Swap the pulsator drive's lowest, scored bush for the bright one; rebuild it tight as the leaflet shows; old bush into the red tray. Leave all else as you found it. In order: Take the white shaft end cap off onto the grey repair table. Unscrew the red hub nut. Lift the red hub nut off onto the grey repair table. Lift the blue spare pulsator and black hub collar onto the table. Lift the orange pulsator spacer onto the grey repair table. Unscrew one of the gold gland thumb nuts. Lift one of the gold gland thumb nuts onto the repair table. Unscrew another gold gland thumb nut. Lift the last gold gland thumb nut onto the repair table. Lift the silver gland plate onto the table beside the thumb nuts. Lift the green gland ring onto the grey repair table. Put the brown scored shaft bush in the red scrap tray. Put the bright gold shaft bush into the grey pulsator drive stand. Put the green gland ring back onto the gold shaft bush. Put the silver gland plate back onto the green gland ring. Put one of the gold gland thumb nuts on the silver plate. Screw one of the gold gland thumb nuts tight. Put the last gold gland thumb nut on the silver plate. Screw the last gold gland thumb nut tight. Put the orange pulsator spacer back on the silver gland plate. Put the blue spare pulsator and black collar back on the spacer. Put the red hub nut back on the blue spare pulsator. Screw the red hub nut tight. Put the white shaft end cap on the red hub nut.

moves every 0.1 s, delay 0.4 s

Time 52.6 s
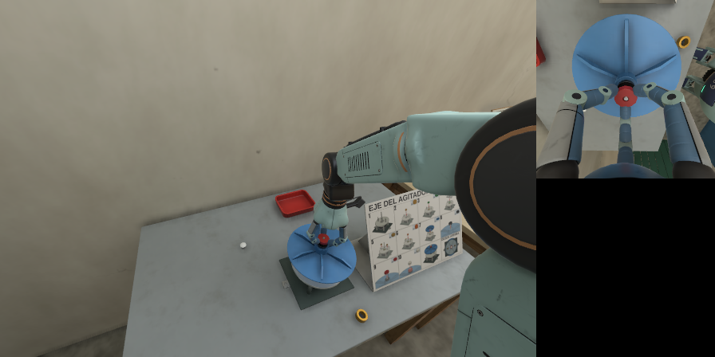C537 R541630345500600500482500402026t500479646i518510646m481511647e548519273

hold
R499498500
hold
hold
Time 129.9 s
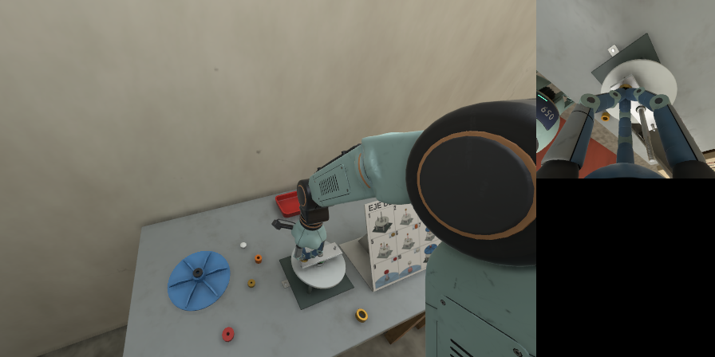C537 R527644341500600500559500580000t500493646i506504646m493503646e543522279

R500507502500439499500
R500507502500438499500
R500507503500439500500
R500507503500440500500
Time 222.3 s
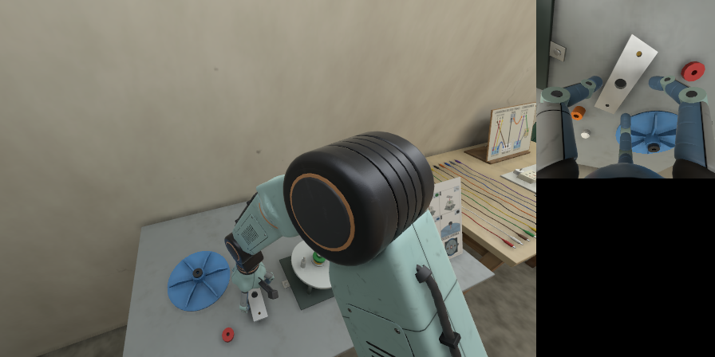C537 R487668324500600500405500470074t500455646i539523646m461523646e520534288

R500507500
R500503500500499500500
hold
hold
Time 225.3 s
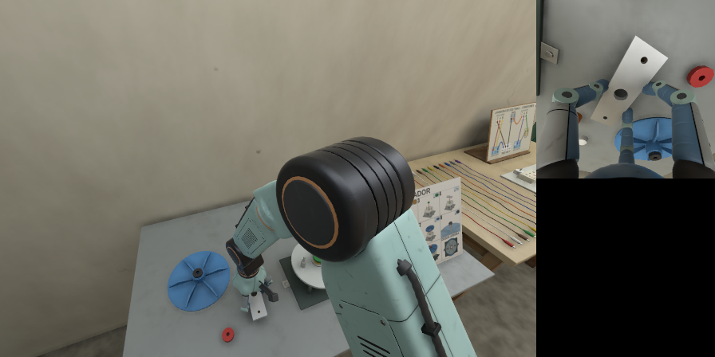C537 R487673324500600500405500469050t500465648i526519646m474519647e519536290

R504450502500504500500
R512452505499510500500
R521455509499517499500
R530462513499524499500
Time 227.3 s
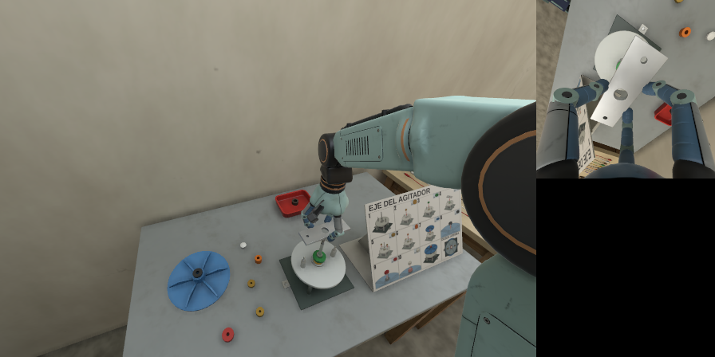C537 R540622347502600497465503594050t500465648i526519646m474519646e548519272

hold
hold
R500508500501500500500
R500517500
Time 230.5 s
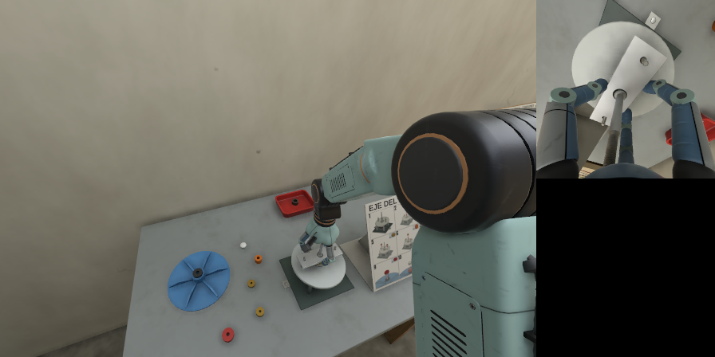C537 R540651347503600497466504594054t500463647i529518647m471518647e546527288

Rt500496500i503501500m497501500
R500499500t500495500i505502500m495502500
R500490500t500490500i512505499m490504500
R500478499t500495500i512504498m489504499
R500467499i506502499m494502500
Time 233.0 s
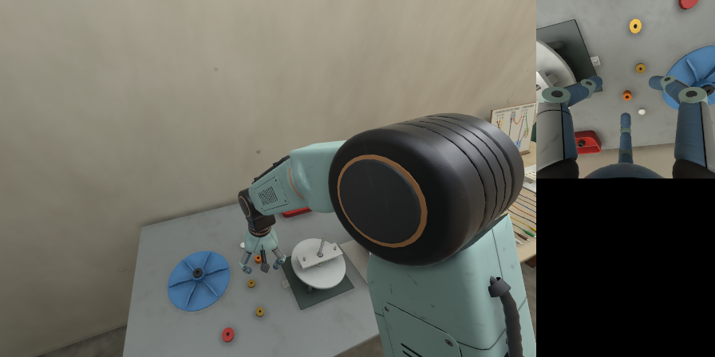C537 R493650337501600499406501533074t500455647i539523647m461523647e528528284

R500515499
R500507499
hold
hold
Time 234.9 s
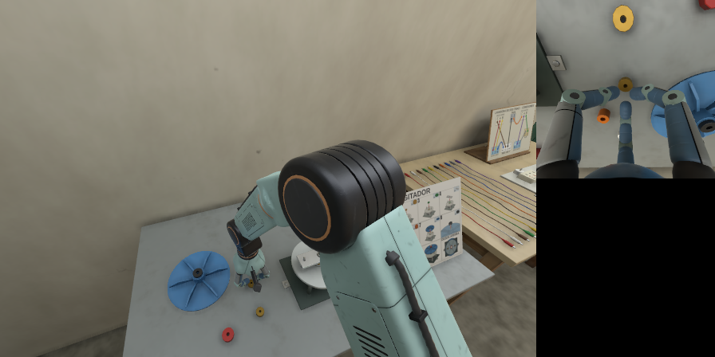C537 R486670336500600500402500520018t500481643i514508641m487508641e519539293

R501518498m498501501
R500518499
R500513500
R500508500
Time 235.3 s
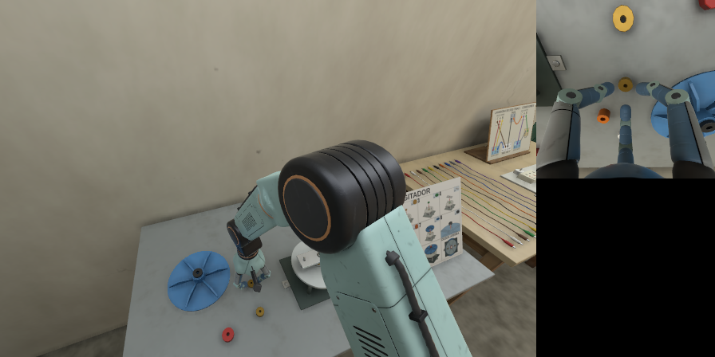C537 R486670336500600500402500520037t500472646i523513646m477513646e519539294

hold
hold
hold
hold
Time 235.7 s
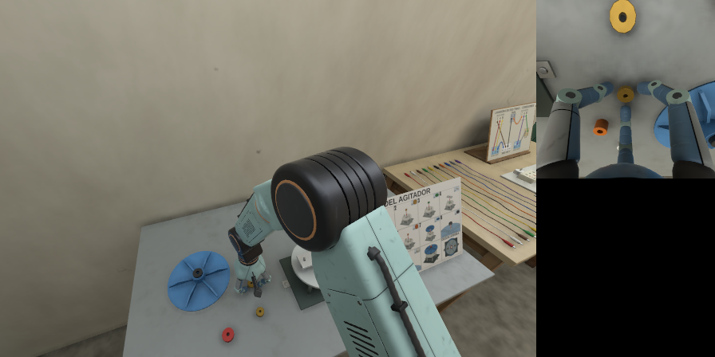C537 R486677335500600500402500520039t500472646i524514647m476514647e517543296

Rt500504500i496498500m504498500
hold
R500501500t500504500i496498500m504497500
Rt500504500i496498500m504497500
Rt500504500i496498500m504497500
Rt500504500i496498500m505498500
Rt500504500i496498500m505498500
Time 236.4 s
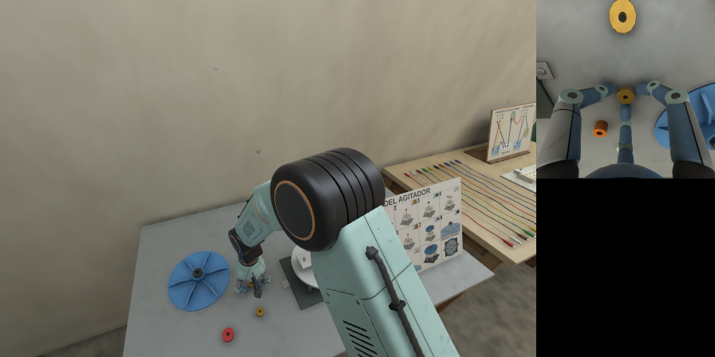C537 R486678335500600500402500520034t500475646i522512647m479513647e517543297

Rt500504500i496498500m505498500
Rt500501500i499499499m502499499
Rt500506497i492495495m508495495
Rt500511494i485491491m515491491
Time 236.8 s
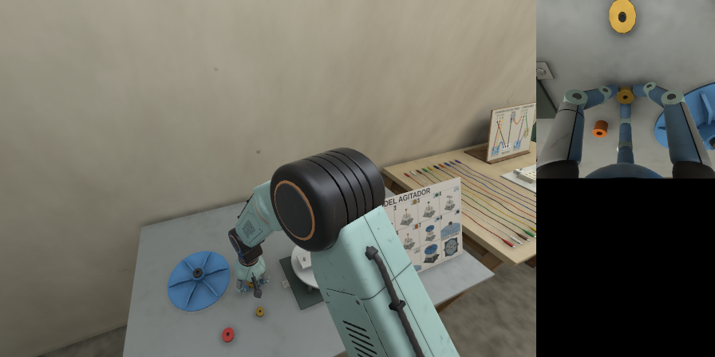C537 R486678335500600500402500520024t500479646i518510646m483510647e517543297

Rt500515493i481489490m519489489
R500498500t500514493i482490490
R500493500m517490490
R500491500i483490490
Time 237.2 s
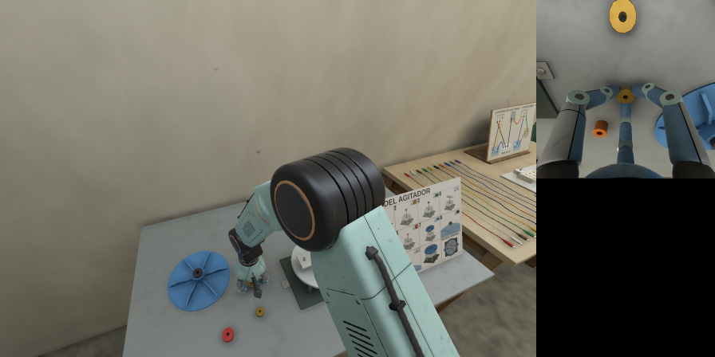C537 R486678335500600500402500520020t500481646i516509646m485509646e517543297

R500494500
R500497500
hold
hold
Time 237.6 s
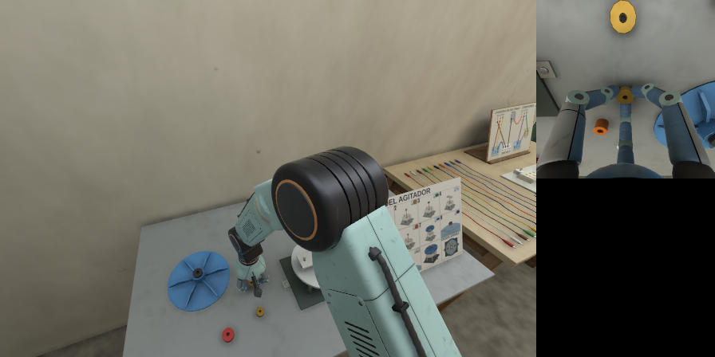C537 R486676335500600500402500520019t500482646i515509646m486508646e517542296

hold
R500490500
R500479500
R503467500500498500500
R508459501500497500500
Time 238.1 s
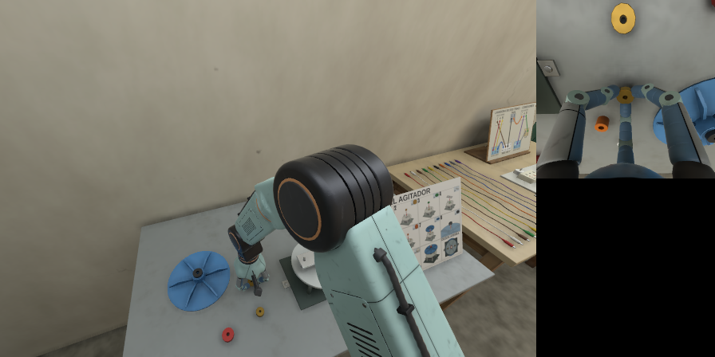C537 R486675335500600500402500520019t500482646i515509646m486508646e518541295

R516455504500494500500
R523457505500490499500
R531462507500487499500
R536468508500484499500i484489490m517489490
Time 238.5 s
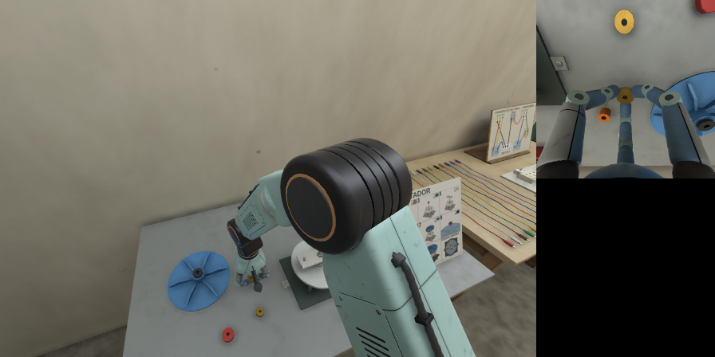C537 R487667335500600500402500519019t500482646i515509646m486508646e521536292

R540471509499482499500
R541474509499482499500
R541475509500483499500
R541475509500483499500
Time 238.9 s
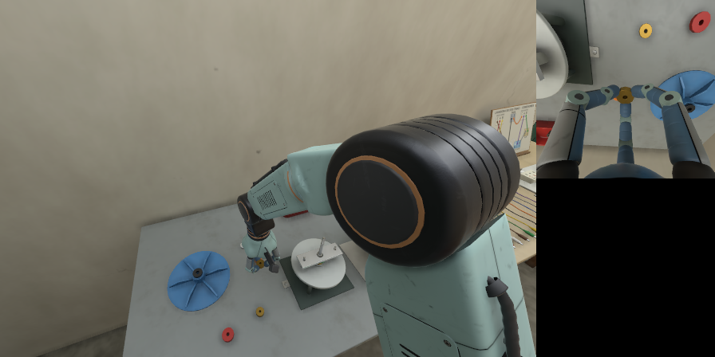C537 R496648337500600501400500505019t500482646i515509646m486508646e531527283

R541474509500482499500
R541475509500482499500
R541475509500482499500
R541475509500482499500
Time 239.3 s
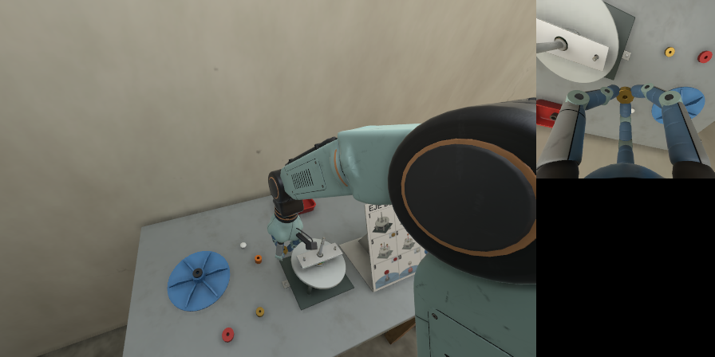C537 R513636341500600500402500479019t500482646i515509646m486508646e540521277

R540478509500483499500
R539482508500483499500
R534493508500485499500
R529506507500487499500
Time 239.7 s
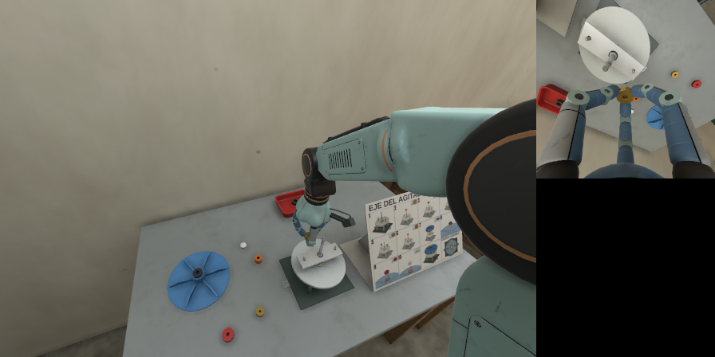C537 R531625345499600500412499453019t500482646i515509646m486508646e546518271

R520523505500491499500
R511535503500495499500
R505537502
R502531500
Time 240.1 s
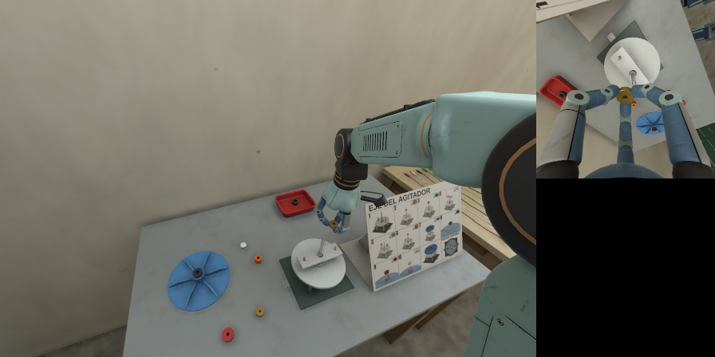C537 R548618349499600500426499433019t500482646i515509646m486508646e550518270

R500521499
R500514499
R500506500
R500502500
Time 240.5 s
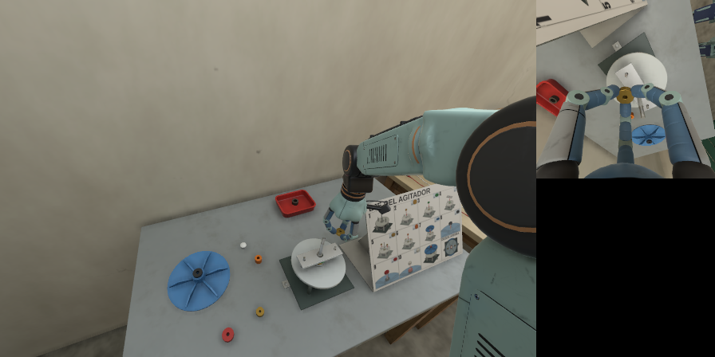C537 R554631350500600500433500426019t500482646i515509646m486508646e552521277

R500501500
hold
hold
hold
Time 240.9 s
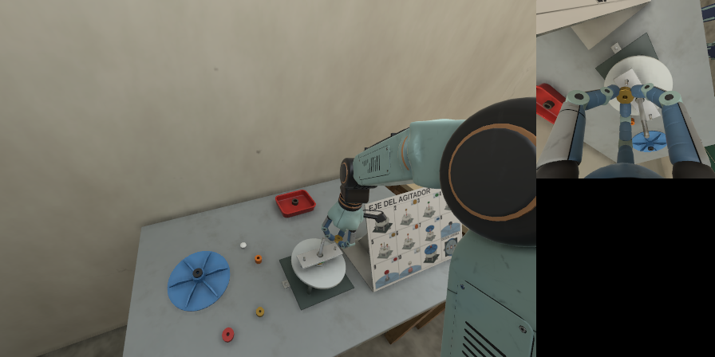C537 R554637350500600500432500426019t500482646i515509646m486508646e552522281

R499508499501500499500t500514493i484489491m516489491
R498515498503499499500
R498516498
R499512499
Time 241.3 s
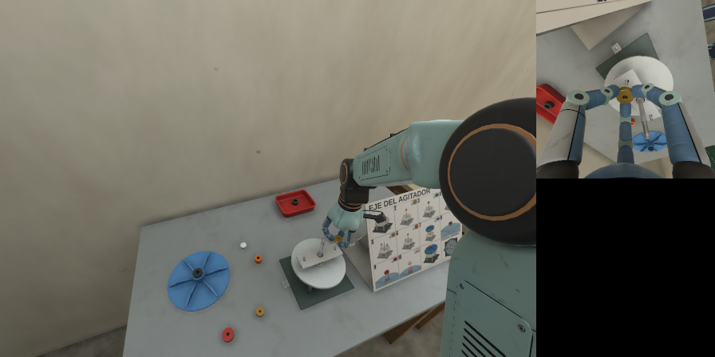C537 R554638350500600500432500426019t500482646i515509646m486508646e552523281

R500509500
R500507501
hold
R500501500
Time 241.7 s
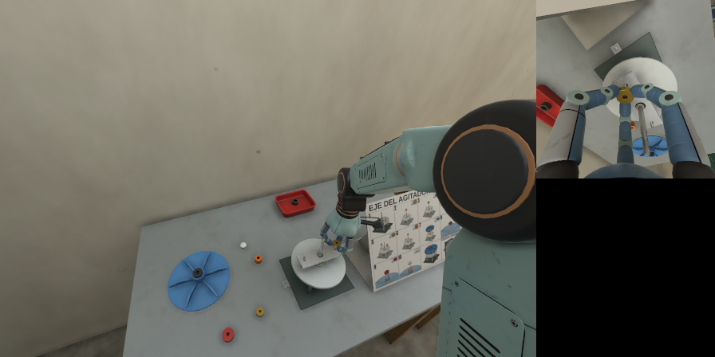C537 R553643350501600503433503426019t500482646i515508646m485508646e551523282

hold
hold
R500503500
R500506500500504500500
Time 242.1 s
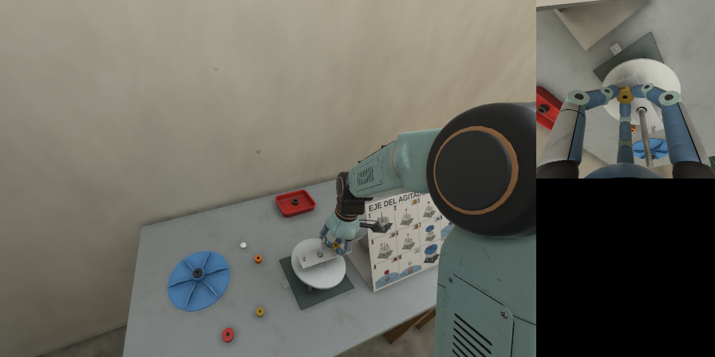C537 R553646350501600503433503426019t500482646i515508646m485508646e551524284

R501505501499520501500
R501501501498537502500
R501501501498545502500
R501501501499547501500
R501501500500547500500
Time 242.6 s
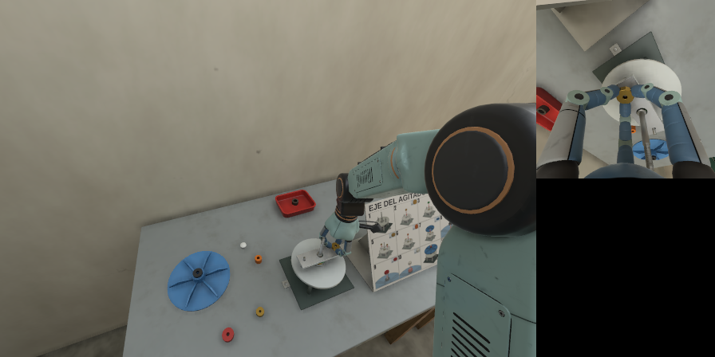C537 R553647350501600503431503427019t500482646i515508646m485508646e551525285

R501501500500544500500
R501501500500527501500
R501501500500510500500
hold
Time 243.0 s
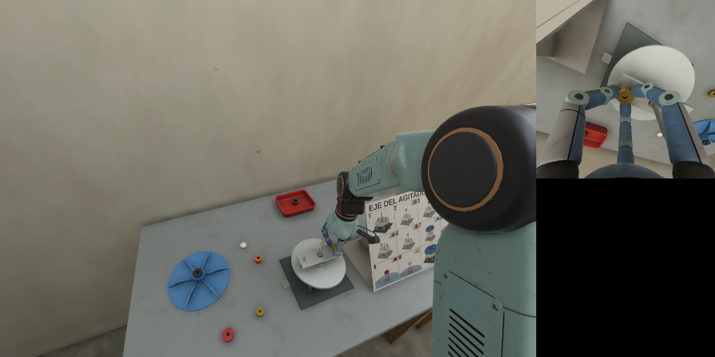C537 R554647350500600500402500479019t500482646i516508646m486508646e552526286

hold
Rt500511495i487491493m512492493
Rt500504498i496497498m504497498
Rt500499500i501500500m499500500
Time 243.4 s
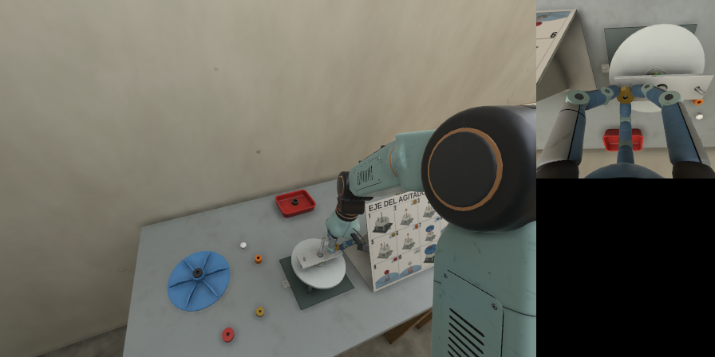C537 R554647350500600500402500522019t500482646i516508646m486508646e552526286

Rt500497500i503501500m497501500
Rt500495500i504502500m496502500
hold
Rt500498500i503502500m496502500
Rt500499500m497502500
hold
Ri501501500
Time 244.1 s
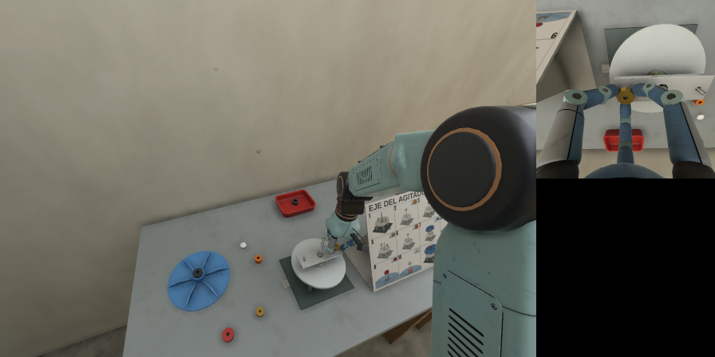C537 R554647350500600500402500522026t500479646i519510646m483510646e552526286

R500499500500499500500t500499501m499501500
R500496500500492500500
R500492499500484500500
R500492499500474500500
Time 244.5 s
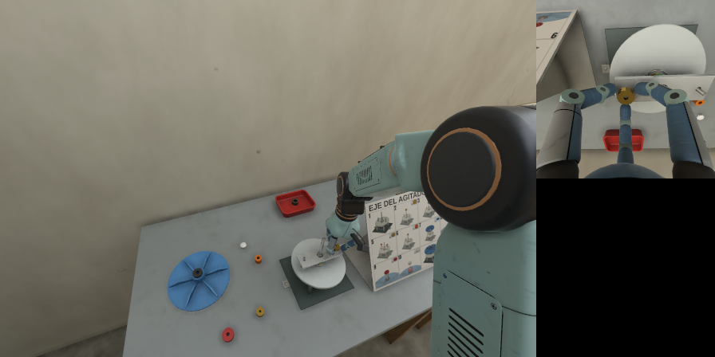C537 R554647350500600500402500522032t500476646i522511646m479512646e552526286

R501494500500467500500
R501496501500463500500
R500497500500463500500
R500498500500468499500
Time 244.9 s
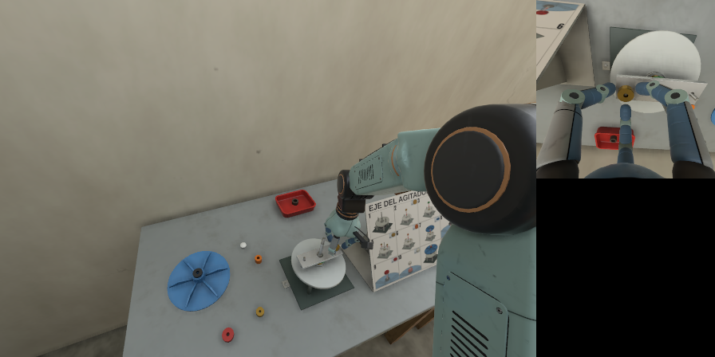C537 R554645350500600500400500505034t500475647i522512646m478513646e552525285

R500498500500474499500
R500499500499482500500
R500499500499489500500
R500500500500495500500
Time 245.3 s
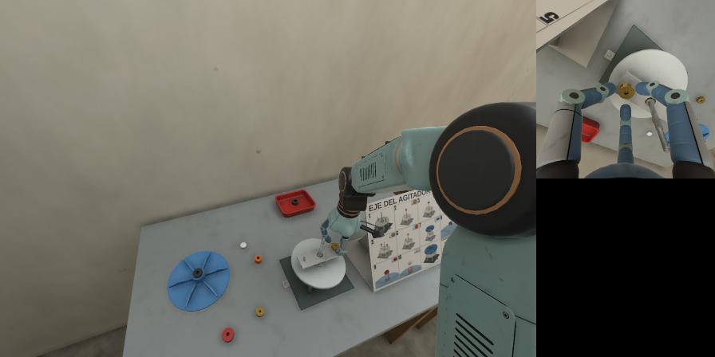C537 R554643350500600500412500453034t500475647i522512646m478513646e552524284

hold
R500500500500499500500
hold
hold
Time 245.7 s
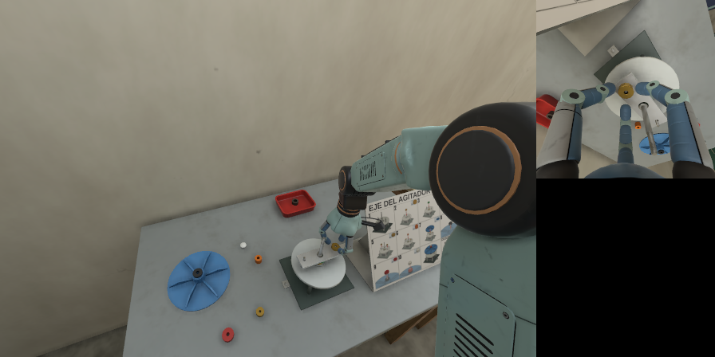C537 R554643350500600500426500433034t500475647i522512646m478513646e552524284

Rt500505500i496498500m504498500
hold
Rt500505500i496498500m504498500
Rt500505500i496498500m504498500
Rt500505500i496498500m504498500
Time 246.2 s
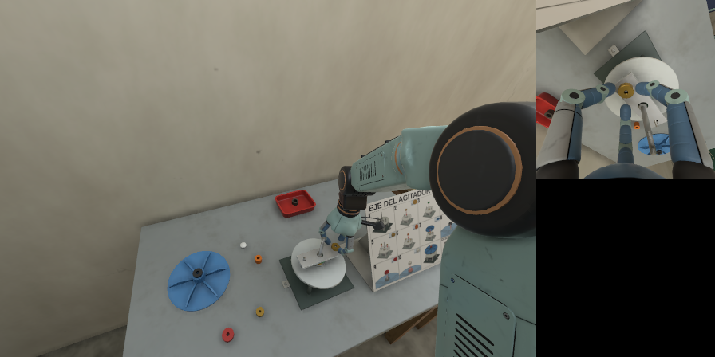C537 R554643350500600500427500432034t500475647i522512646m478513646e552524284

Rt500505500i496498500m504497500
Rt500505500i496498500m504497500
Rt500505500i496498500m504497500
Rt500505500i496498500m504498500
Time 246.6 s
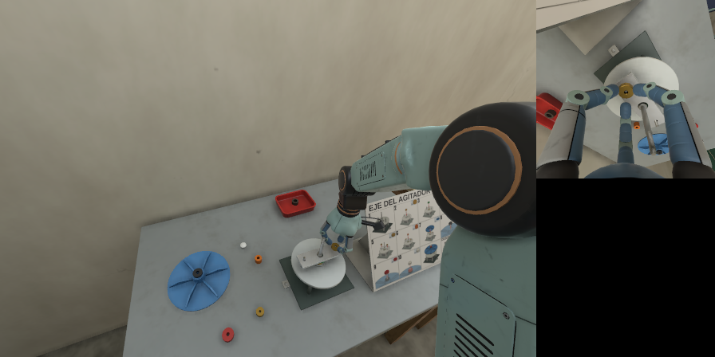C537 R554643350500600500427500432024t500481647i518510646m482510646e552524284

Rt500505500i496498500m505498500
Rt500505500i496498500m505498500
Rt500505500i496498500m505497500
R500500500500499500500i496497500m505497500
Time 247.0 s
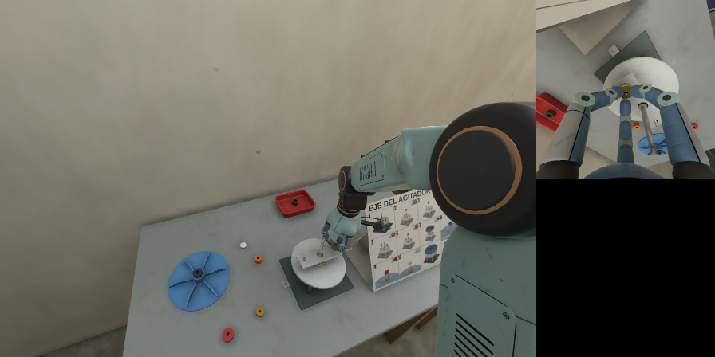C537 R554643350500600500427500432012t500488647i513507647m487507647e552524284

R500500500500493500500i495497500
R500501500500491500500t500503499i498499499m502498499
R500505500500514500500t500506497i494497497m507496496
R499509500500541500500m506496496
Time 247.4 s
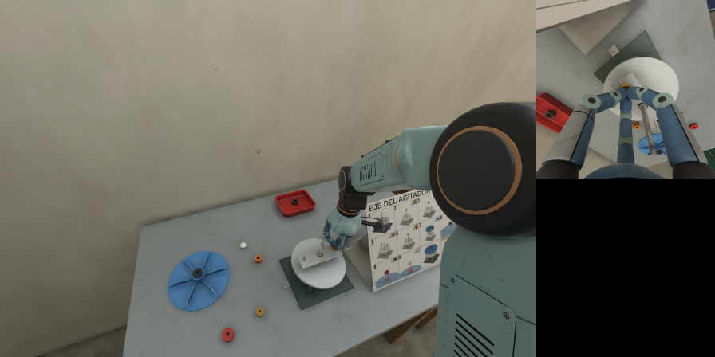C537 R554643350500600500427500432002t500493647i509505647m492505647e552524284

R500509499500554500500t500507497i493495496m508494496
R500508499500557501500t500508496i492495495m508493495
R499508499500557501500
R499508499500557501500
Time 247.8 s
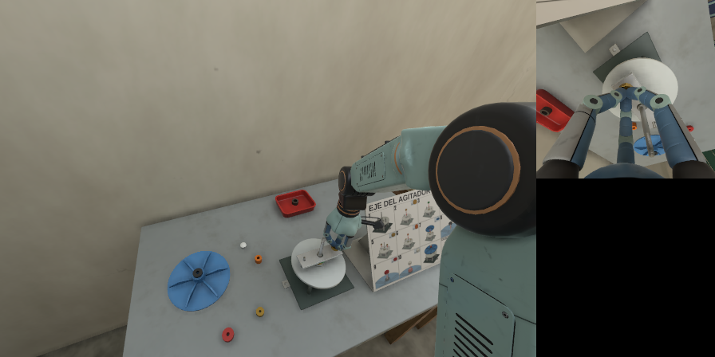C537 R554643350500600500425500433000t500494648i508505647m494505647e552524284

R499508500499557501500
R499508500499557501500t500508496
R499508500500557501500
R499508500500558501500
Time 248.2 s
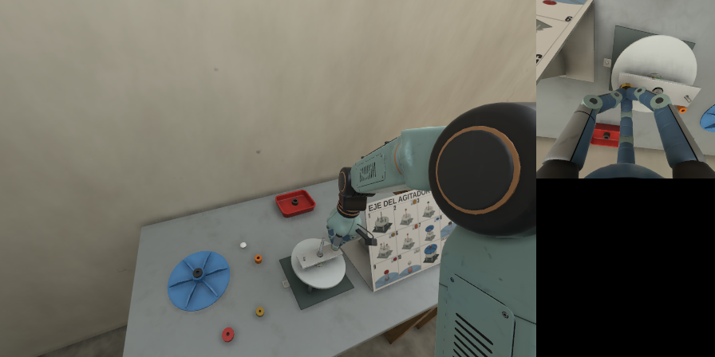C537 R554644350500600501400500510000t500494647i507504647m494505647e552524284

R499508501500558501500m508494495
R499508501500558501500
R499508501500557501500
R499508502500557501500
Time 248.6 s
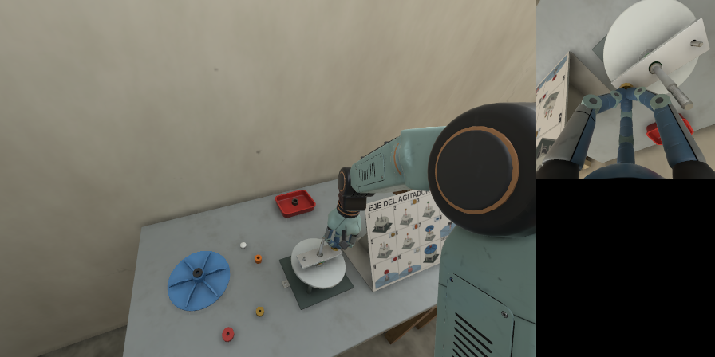C537 R554644350500600500441500581000t500494647i507504647m494505647e552524284

R500508502501557501500
R500508502501557500500
R500508502500557500500
R500508502500557501500
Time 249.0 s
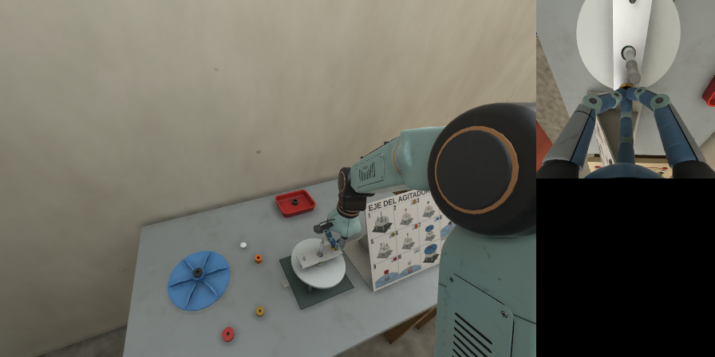C537 R554644350500600500522500598000t500494647i507504647m494505647e552524285

R501508502501557500500
R501508501501557500500
R501508501500558500500
R501508501500557500500
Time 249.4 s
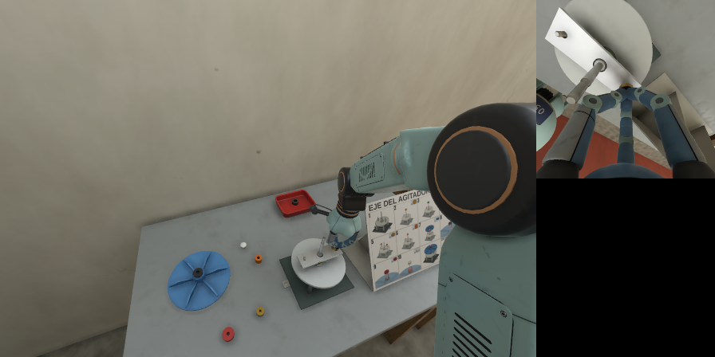C537 R554644350500600500588500548000t500494647i507504647m494505647e552525285

R501508501500557500500
R502507501500553500500
R502503500500534500500
R501499500
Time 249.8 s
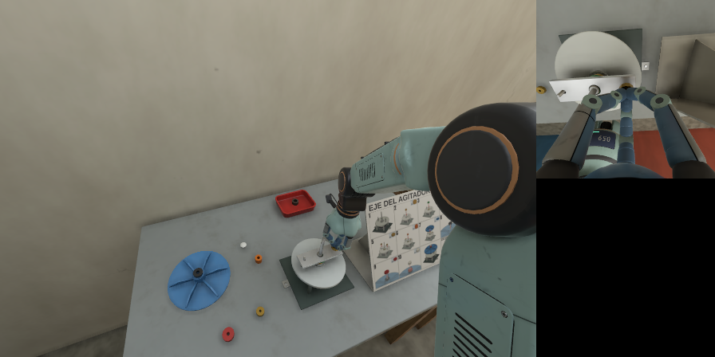C537 R554644350500600500594500465000t500494647i507504647m494505647e552524285

R501498500
hold
hold
hold
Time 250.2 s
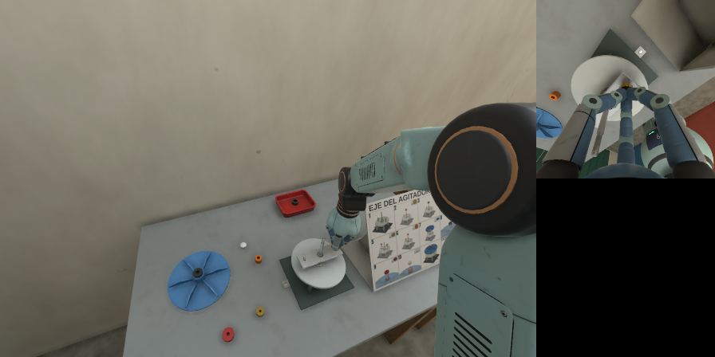C537 R554644350499600500550500413000t500494647i507504647m494505647e552524284

R500500500500477500500
R500500500500453499500
R500500500500444499500
R500501500499444500500t500505498i495497498m506496497
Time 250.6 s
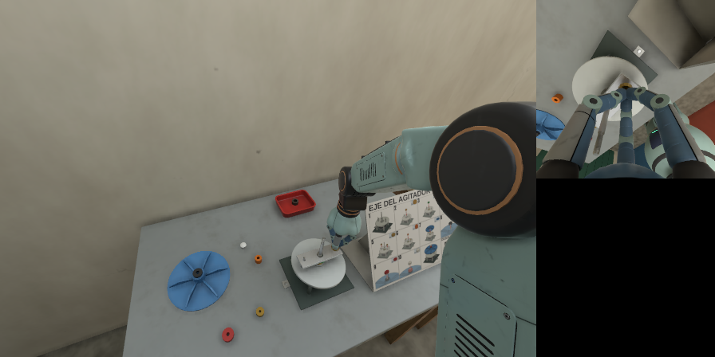C537 R554643350500600500548500412000t500494647i507504647m494505647e552524284

R500501500499443500500
R500500500500443500500m505496497
R500500500500443500500t500505497i495497497
R500500500500443499500
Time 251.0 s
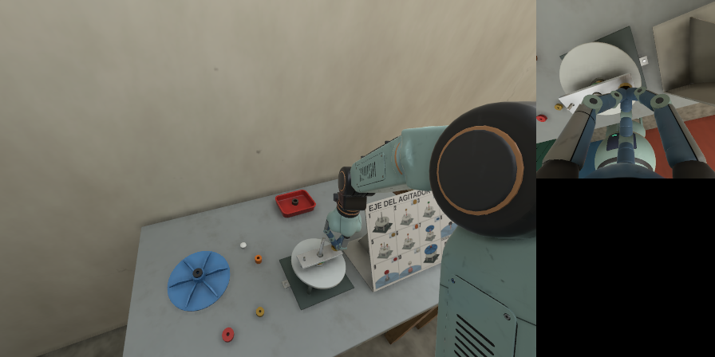C537 R554643350500600500591500459000t500494647i507504647m494505647e552524283

R500500500500444499500
R500500500500443500500
R500500500499443500500t500504498
R500500500499443499500
